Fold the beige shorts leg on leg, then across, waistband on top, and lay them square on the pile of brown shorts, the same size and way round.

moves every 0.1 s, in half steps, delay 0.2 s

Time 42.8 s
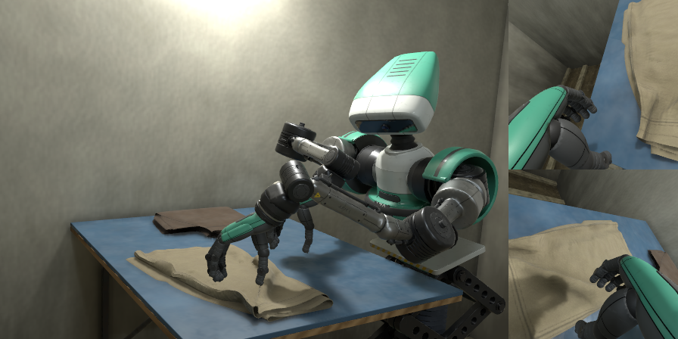C509 R526594558500600500405500532060t515509624i521585625m504585625r487585621l472587610e533543634 L498594505500600500594499465060t515491624i521416625m504416626r487415621l473413610e590576524

B499508483
B498508482
B498509482
B498509482
B498508483
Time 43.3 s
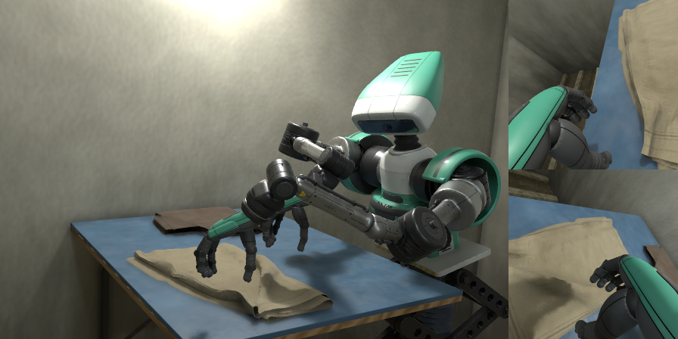C509 R523594561500600500408500538060t515509624i521585625m504585625r487585621l472587610e536543636 L492594510500600499591499459060t515491624i521416625m504416626r487415621l473413610e585576523

B498508483
B499508483
B499508484
B499507485
B498507486
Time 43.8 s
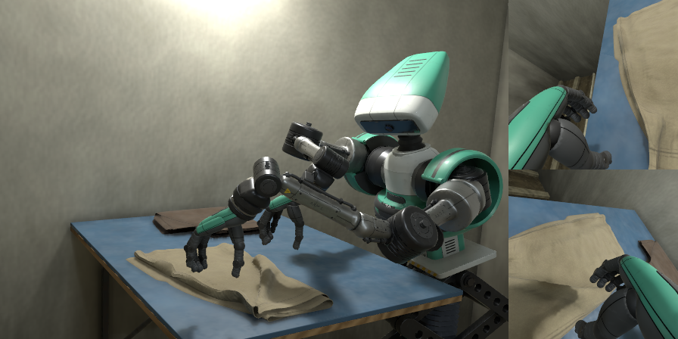C509 R521594565500600500410500544060t515509624i521585625m504585625r487585621l472587610e538543638 L486594516500600499588499453060t515491624i521416625m504416626r487415621l473413610e580576523

B498506487
B499505489
B499504490
B499504492
B499504493
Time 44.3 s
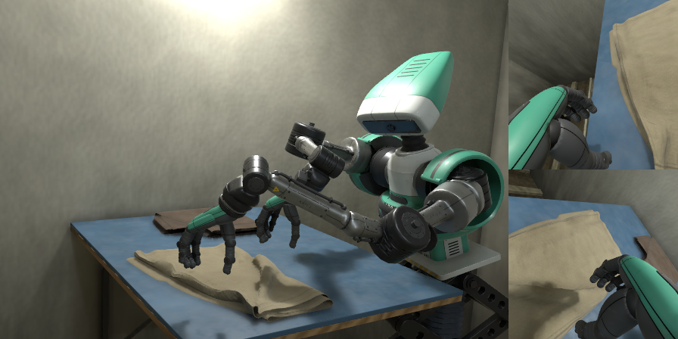C509 R520594567500600500412500548060t515509624i521585625m504585625r487585621l472587610e540543640 L483594520500600499586500449060t515491624i521416625m504416626r487415621l473413610e577576523

B500503495
B500502496
hold
hold
hold
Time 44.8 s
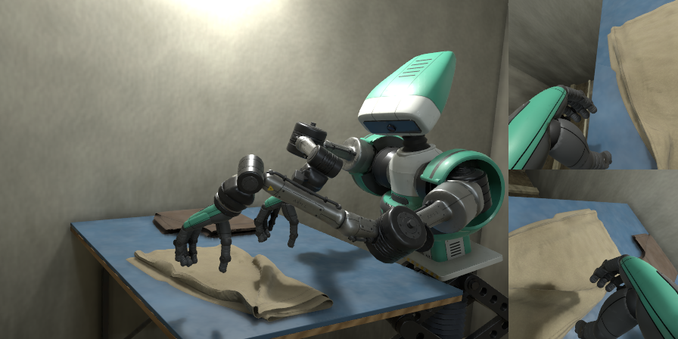C509 R519594568500600500413500550060t515509624i521585625m504585625r487585621l472587610e541543641 L481594522500600499585500447060t515491624i521416625m504416626r487415621l473413610e575576522

hold
hold
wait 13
R498502511500504500500 L489502519498504501500
R494504523500510500500 L477504539498506501500
R490504528500512500500 L474504548497508502500
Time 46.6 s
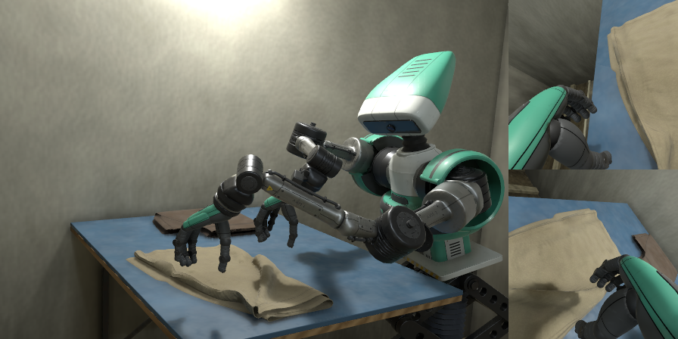C509 R519594568500600500414500550060t515509624i521585625m504585625r487585621l472587610e541543641 L481594522500600499585500447060t515491624i521416625m504416626r487415621l473413610e575576523

R491504527500512500500 L475504547497508502500
R493506526500510500500 L476506544497508502500
R492506524500510500500 L477506541498508504500
R492506522500510500500 L477508539499508503500
R492506522500510500500 L479508537498508501500
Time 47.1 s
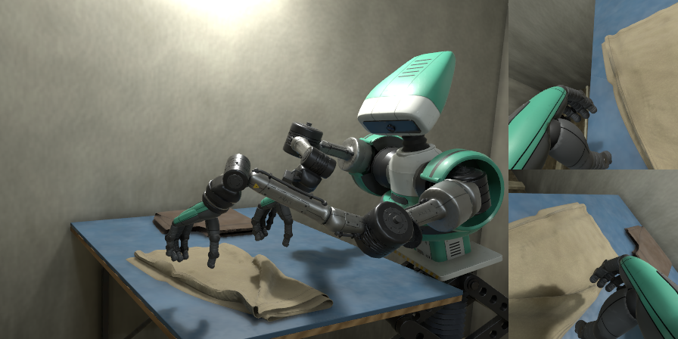C509 R517596575500600500419500559060t515509624i521585625m504585625r487585621l472587610e538543646 L474596534498600497581499441060t515491624i521416625m504416626r487415621l473413610e570575530

R494508520500508500500 L480508535498506501500
R494508520500508500500 L481508534499506503500
R495508518500508500500 L483508532499506503500
R495508518500508500500 L483508530498506501500
R495508518500508500500 L485510524498504501500
